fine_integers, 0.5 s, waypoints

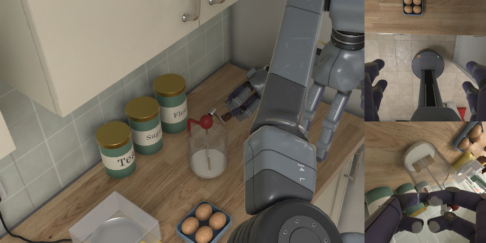R 829 -121 152, 37 74 -56, -57 66 49, 0, tips 0 -2 177, 22 13 130, -22 13 130, -22 -13 130. L 432 62 472, 0 0 -100, 0 -100 0, 151, tips 22 88 176, 22 -88 176, -22 -88 176, -22 88 176. Camera 169 735 1093, 53 -53 -66, -75 -66 -7
82872,-12100,15240,-5397,22805,9469,0,-45,-163,17651,2211,1315,12997,-2211,1329,12992,-2211,-1344,12979,43163,6223,47218,31411,7,-32,15130,2211,8759,17590,2211,-8759,17590,-2211,-8760,17589,-2211,8767,17586

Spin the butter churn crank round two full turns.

80729,-12279,23395,-5450,22794,9552,0,98,18,17577,2211,1304,13006,-2211,1340,12983,-2211,-1356,13044,43106,6300,47231,31415,6,-9,15130,2211,8759,17590,2211,-8759,17590,-2211,-8760,17589,-2211,8766,17586
